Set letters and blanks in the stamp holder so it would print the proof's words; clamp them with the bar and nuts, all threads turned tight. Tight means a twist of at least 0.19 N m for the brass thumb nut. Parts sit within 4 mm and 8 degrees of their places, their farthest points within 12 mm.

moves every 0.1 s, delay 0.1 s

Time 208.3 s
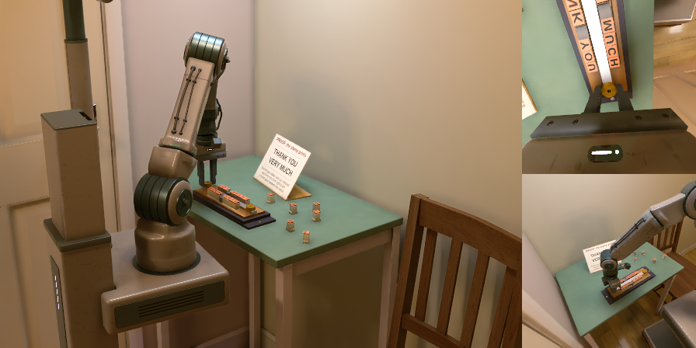C520 R459705780500600499409499458027e465592710

R500500500501554499500
R501500500500553499500
R501500500500553500500
R500500500500553499500
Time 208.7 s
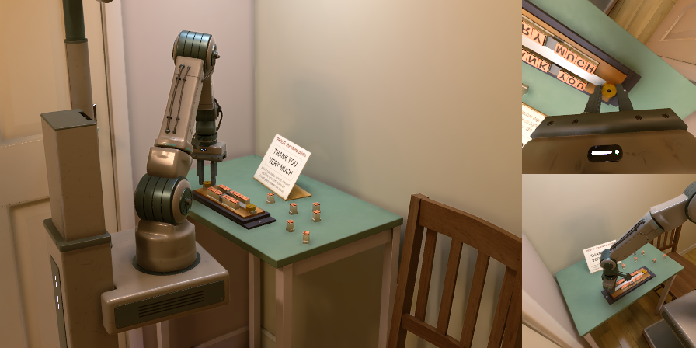C520 R459705780499600499407499536027e458591711

R500500500500553499500
R500500500500553499500
R500500500500553499500
R500500500500554499500
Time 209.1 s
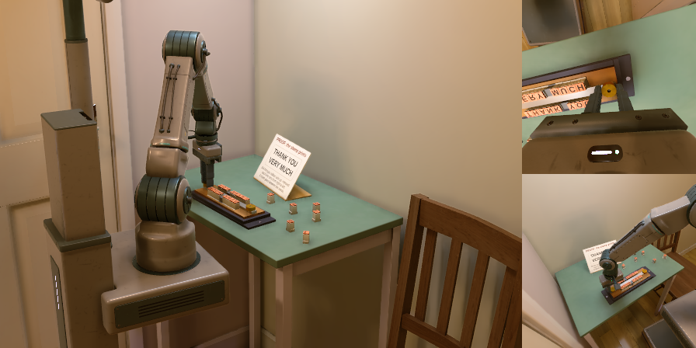C520 R459706780500600500460500592027e452590712

R500500500500554499500
R500500500500553500500
R500500500500553500500
R500500500500553500500
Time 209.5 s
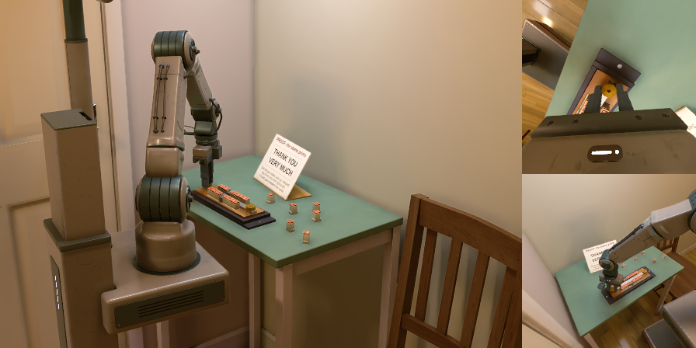C520 R459706780500600500538500593027e445590713

R500500500501553500500
R500500500500552500500
R500500500500547500500
R500500500501538500500
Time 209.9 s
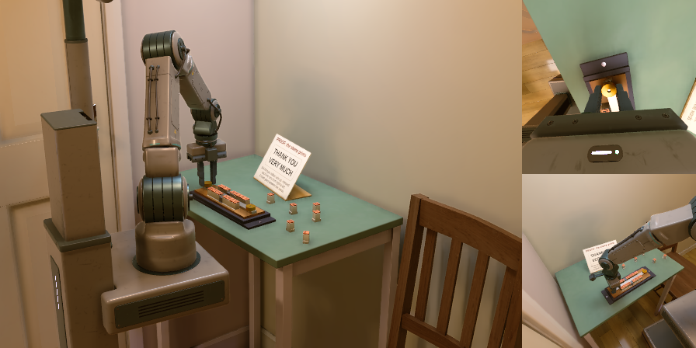C520 R459706780500600500592500540027e439591714

R500500500500521500500
R500500500500507500500
hold
hold
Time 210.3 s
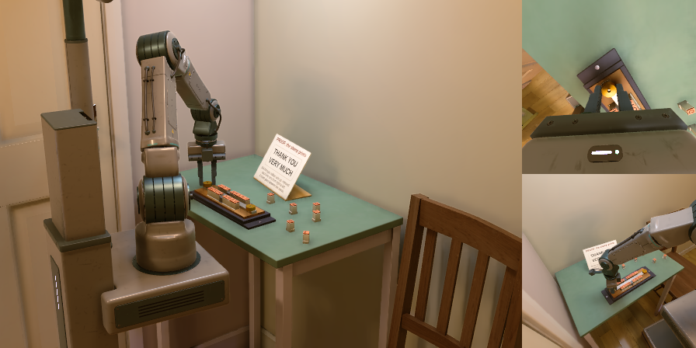C520 R459706780500600500599500514027e436591714

R500500500500500500510
hold
hold
hold
R500500499500492500500
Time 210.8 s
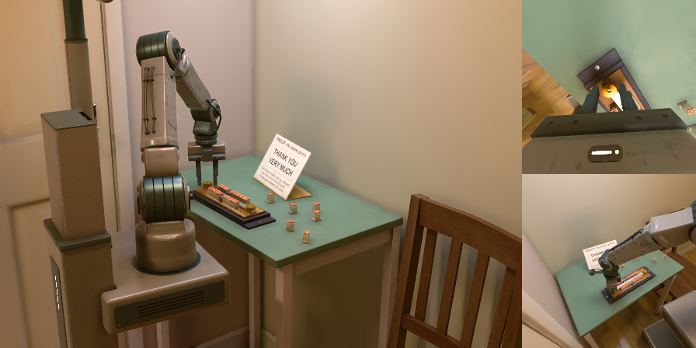C520 R459706780500600500599500514037e435591714

R500500499500478500500
R500499500500463500500
R501499500500453500500
R500500500500448500500
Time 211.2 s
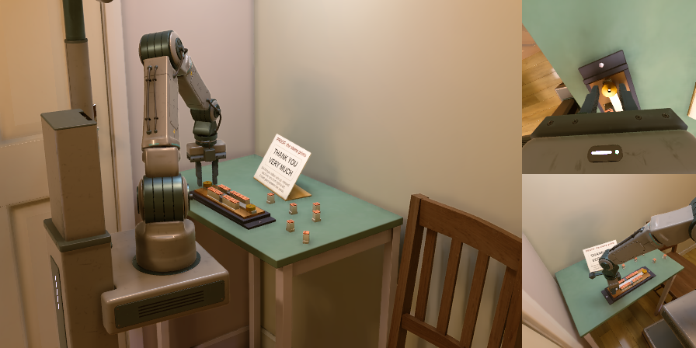C520 R459706780500600500590500543037e438591714

R500501499500447500500
R500500500500446500500
R501499500500446500500
R500500500500446500500
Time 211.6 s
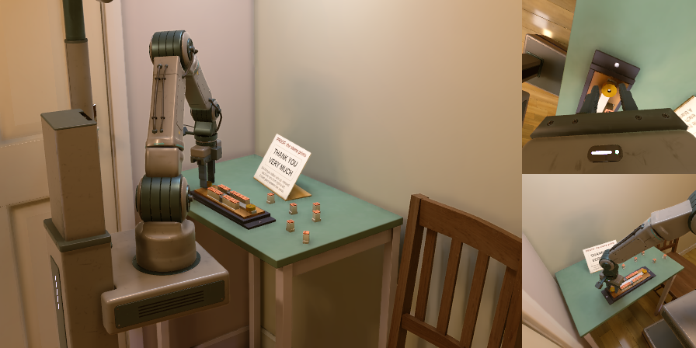C520 R459706780500600500533500594037e445590713

R500500500500446500500
R500500500500447500500
R500500499499447500500
R500500499499446500500
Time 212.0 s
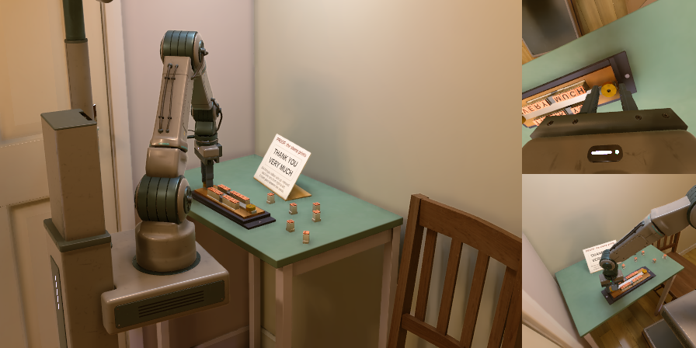C520 R459706780500600500455500589037e452590712

R501500500500446500500
R501500500500446500500
R500500499499446500500
R500500500499446500500
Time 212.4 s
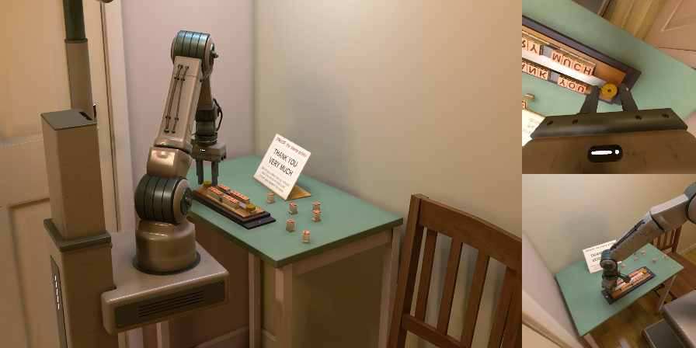C520 R459706780500600500405500530037e458590711

R500501500500447500500
R500501500500447500500
R500500499500446500500
R500500500499446500500
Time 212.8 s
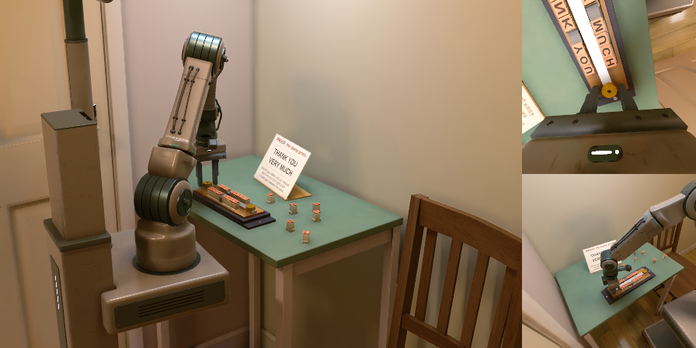C520 R459706780500600500412500452037e465592711

R500500500499446500500
R500500500500446500500
R500500499500447500500
R500501499499447500500
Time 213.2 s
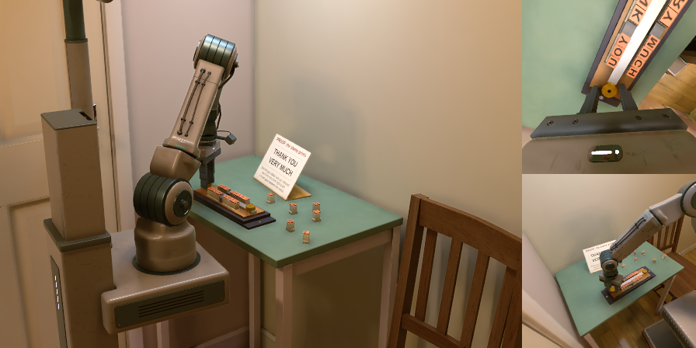C520 R459706780500600500474500403037e472594710

R500501500499446500500
R500500500499446501500
R500500500499446501500
R500500500500450500500
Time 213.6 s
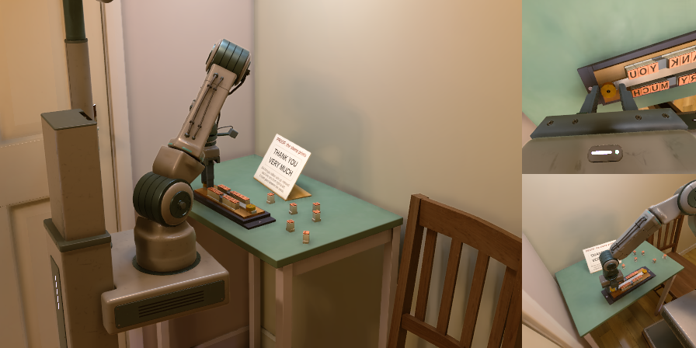C520 R459706780500600500551500414037e480598710

R500500500500457500500
R500500500500470500500
hold
R500500500500497500500
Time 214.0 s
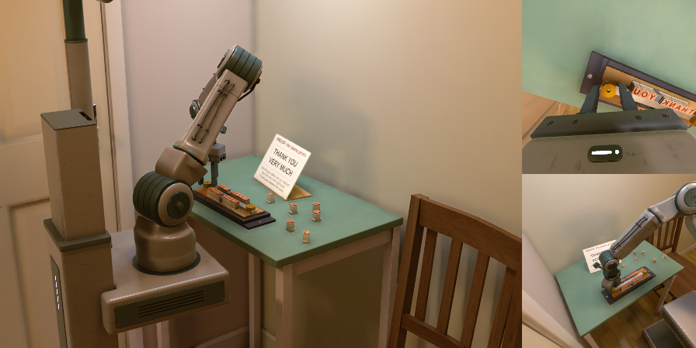C520 R459706780500600500592500460037e487602709

hold
hold
R500500500500500500486
hold
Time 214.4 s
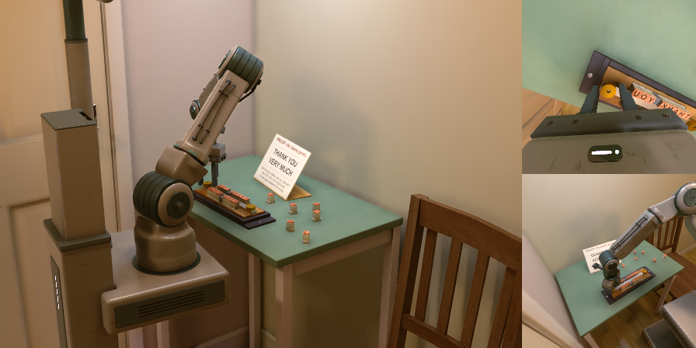C520 R459706780500600500593500463037e487602709

R500499500
hold
R500499500500509500500
R500499500500523500500
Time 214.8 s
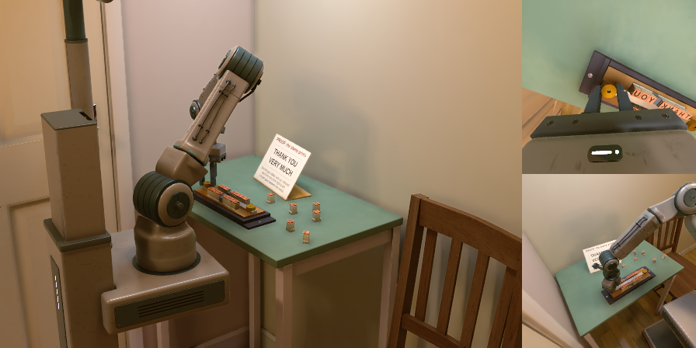C520 R459706780500600500592500462027e487602710

R500499500501537500500
R500499500501547500500
R500499500501552500500
R500499500501553500500
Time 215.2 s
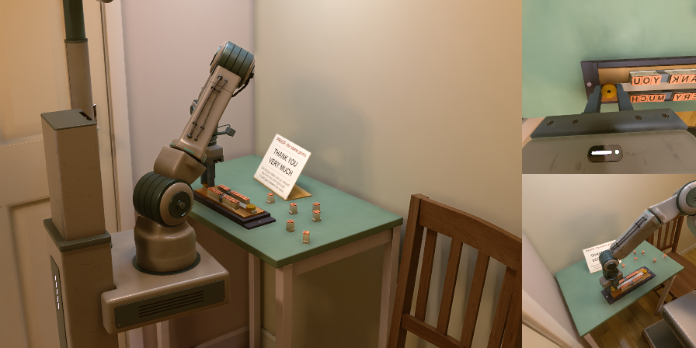C520 R459706780500600500556500417027e482599710

R500499500501554500500
R500499500501554500500
R500498500501554499500
R500498500501554499500
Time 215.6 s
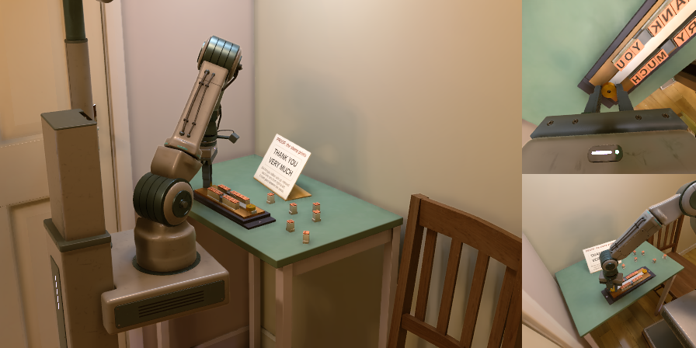C520 R459706780500600499479499402027e474595710

R500498500501554500500
R500499500500553500500
R500499500500553499500
R500499500500554499500
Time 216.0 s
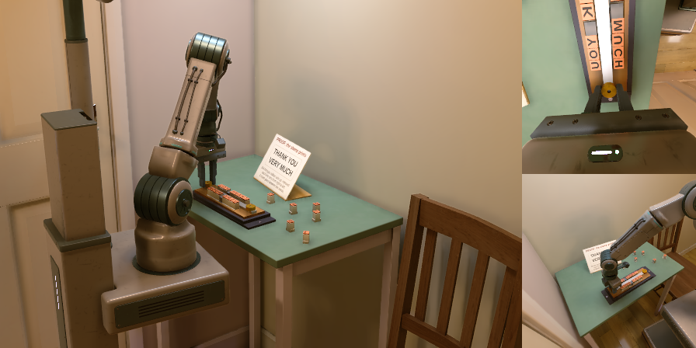C520 R459706780499600500416499447027e466592711

R500498500500554499500
R500498500500554500500
R500498500500554500500
R500498500500554499500
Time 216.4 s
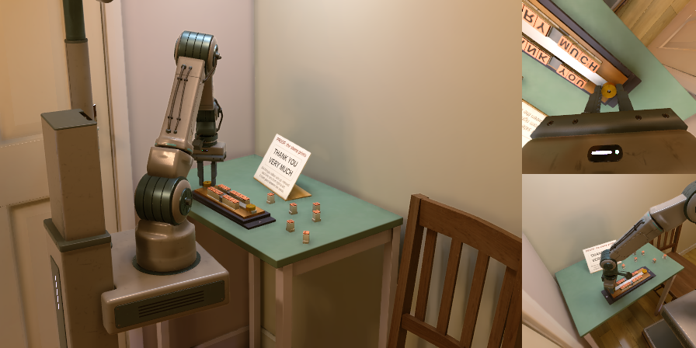C520 R459706780499600500403499524027e459591711

R500499500500553499500
R500499500500553499500
R500498500500554499500
R500498500500554499500
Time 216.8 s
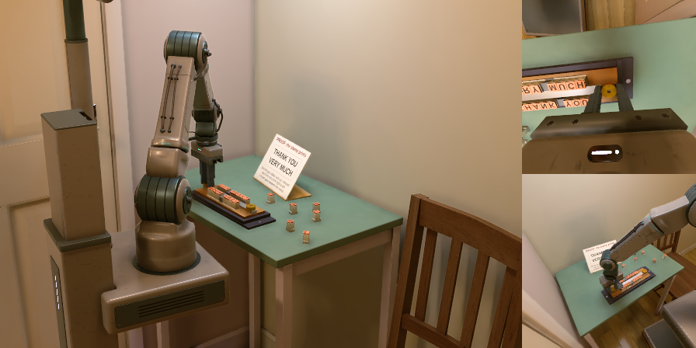C520 R459706780499600500449499586027e453590712

R500498500499554500500
R500498500499554500500
R500499500500554500500
R500499500500554499500
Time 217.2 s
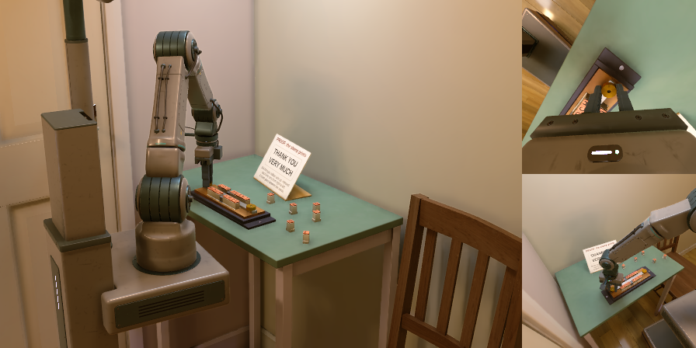C520 R459706780499600500527500596027e446590713

R500499500500553500500
R500499500500553500500
R500499500500550500500
R499499500500544500500
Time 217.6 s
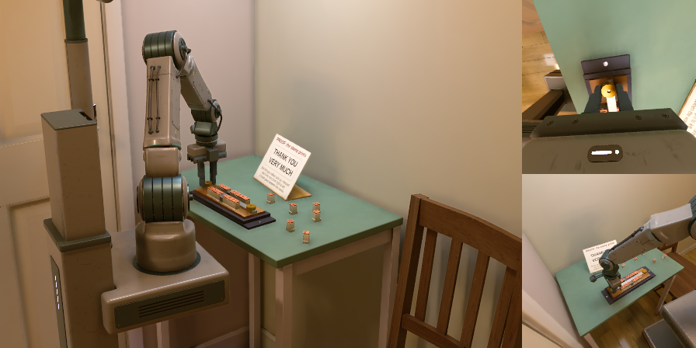C520 R459706780500600500588500548027e439591714

R499499500500530500500
R499499500500514500500
hold
hold
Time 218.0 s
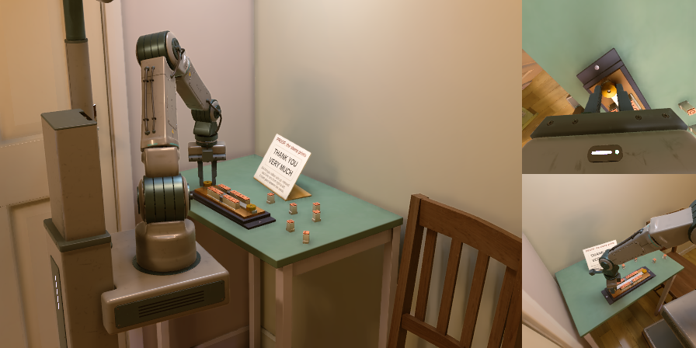C520 R459706780500600500599500513027e435592714

R500499500500499500510
hold
R500500500500497500500
R500500500500485500500
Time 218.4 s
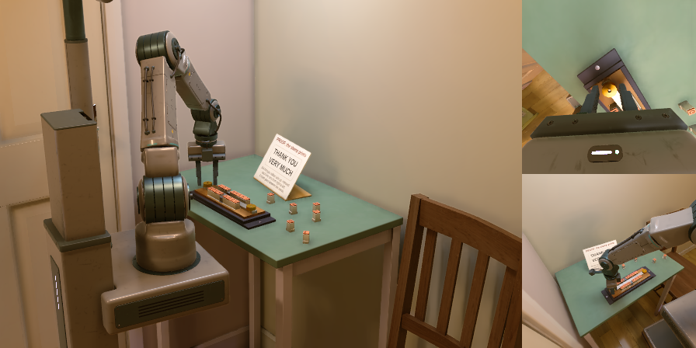C520 R459706780500600500599500514037e435591714

R500500499500470500500
R501500499500457499500
R501500499500450499500
R500500500500447500500
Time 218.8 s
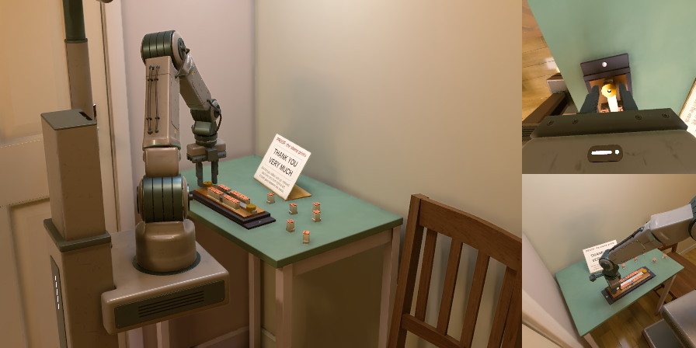C520 R459706780500600500580499559037e439591714

R500500500500446500500
R500500500500446500500
R500500499500446500500
R500500500500446500500
